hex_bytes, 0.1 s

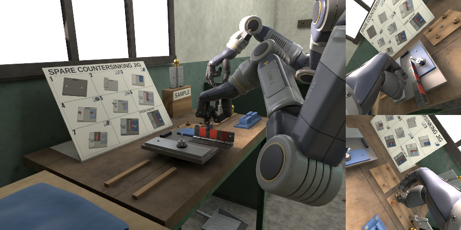R 170 125 919, 2 100 0, -99 2 13, 12, tips 15 33 125, 24 60 125, 6 60 126, -10 41 65, -22 39 60. L 94 206 652, -23 97 -5, 83 17 -52, 0, tips 21 -44 80, 17 -49 125, 6 -43 74, -10 -40 67, -22 -39 60. Base. Camera 296, -1 25 97, 100 4 0

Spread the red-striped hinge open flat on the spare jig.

88A7D38298217F5720E1C8008008008008008008008008008008008008008008008948437C17FC8007F2FFF800800800800800800800800800800800800800800800800800800
